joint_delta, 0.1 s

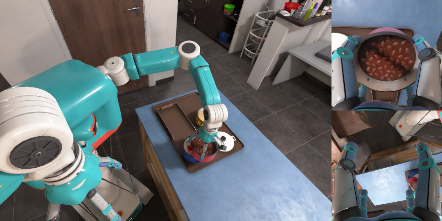R joints 115 44 -60 82 118 -115 -17, 405 -110 1262, 0 0 -100, 0 100 0, 126, tips 0 -73 123, 72 0 123, 0 72 123, -72 0 123. L joints 85 70 -89 97 -81 74 -29, 483 336 930, 0 -1 -100, 32 -95 1, 117, tips 0 66 125, 64 0 123, 0 -64 123, -64 0 123. Torso joints 438. Base. Camera 586 -118 1632, -39 55 -74, 81 59 2

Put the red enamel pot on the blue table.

R499501500502501501501500 L523411495428504505555485t500470503i446500492m501554492r552500493 B500500500
